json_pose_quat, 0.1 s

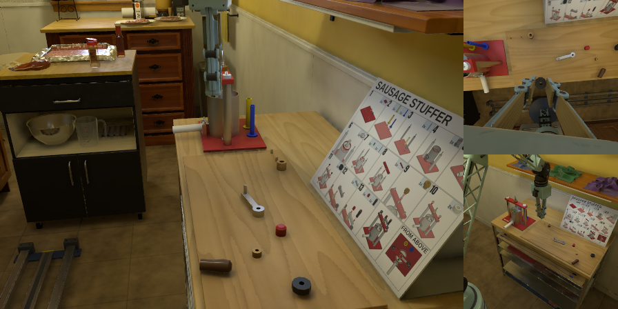R 767 7 1130, 0 -2 -100, -22 -98 1, 29. Base. Camera 656 -946 1378, 14 90 -41, 99 -16 -1
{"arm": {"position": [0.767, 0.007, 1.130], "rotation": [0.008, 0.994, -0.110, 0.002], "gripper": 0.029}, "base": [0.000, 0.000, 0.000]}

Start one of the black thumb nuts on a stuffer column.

{"arm": {"position": [0.774, 0.054, 1.159], "rotation": [0.001, 0.997, -0.073, -0.001], "gripper": 0.000}}
